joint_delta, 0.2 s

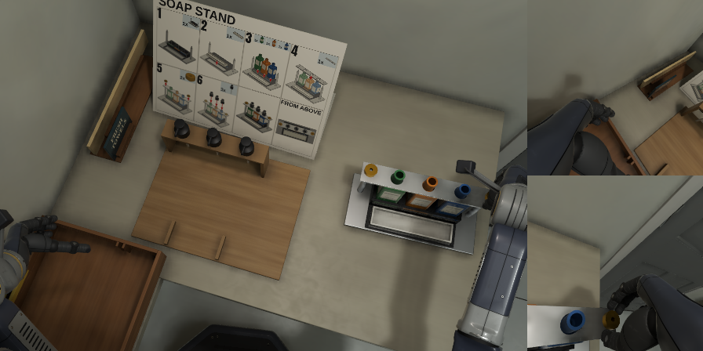R joints 66 43 -51 78 19 -71 23, 524 -511 146, -1 0 -100, 80 -59 0, 28, tips 14 25 125, 24 68 125, 7 68 125, -9 41 58, -21 41 52. L joints 39 -8 6 134 22 -98 44, 340 303 198, 36 -56 -75, -44 -81 39, 96, tips 15 12 123, 21 -106 124, 4 -106 125, -13 -107 122, -28 -104 102. Torso joints 669. Base. Camera 173 -94 1072, 35 5 -94, 11 -99 -1

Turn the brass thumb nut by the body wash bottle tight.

R539535502443724543170501t501500500i500500500m500500500r499500505l500499504 L499500499500499501500500 B500500500
